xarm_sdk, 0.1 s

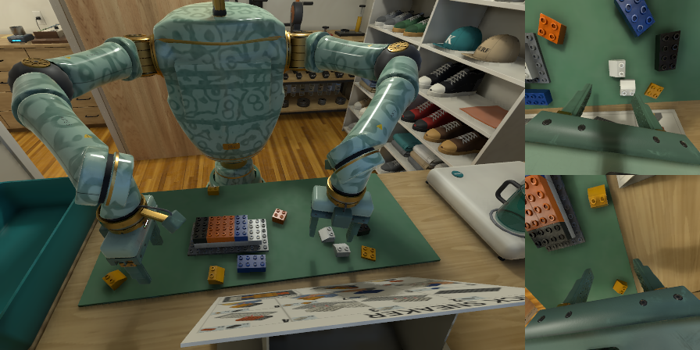R 603 -164 934, 0 0 -100, 100 -8 0, 71. L 572 216 912, -1 0 -100, 28 96 0, 71. Base. Camera 880 21 1366, -75 9 -65, 12 99 0
right.set_servo_cartesian([602.6, -163.9, 934.5, -179.9, -0.3, 85.6])
right.set_gripper_position(551)
left.set_servo_cartesian([571.8, 216.0, 912.2, -179.8, -0.4, 163.6])
left.set_gripper_position(551)
base.move(0.0, 0.0, 0.0)

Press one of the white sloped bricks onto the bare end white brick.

right.set_servo_cartesian([602.7, -163.9, 934.4, -179.9, -0.2, 85.6])
left.set_servo_cartesian([579.2, 239.0, 901.4, -179.8, -0.4, 172.1])
